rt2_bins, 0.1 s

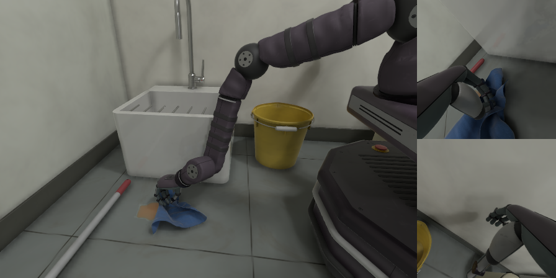R 637 95 576, 0 0 -100, 100 0 0, 114, tips 15 -24 137, 21 109 141, 4 109 141, -13 110 136, -28 111 118. L 151 790 19, 2 20 -98, -36 -91 -19, 0, tips 18 -35 139, 22 -46 142, 8 -40 140, -13 -43 136, -27 -45 121. Camera -478 549 616, 89 11 -45, 12 -99 -1

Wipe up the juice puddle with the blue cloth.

0 128 128 128 128 128 128 0 128 128 128 128 128 128 128 128 128 128 128 128 128 128 128 128 128 128 128 128 128 255 128 128 128 128 128 128 128 128 128 128 128 128 128 128 128
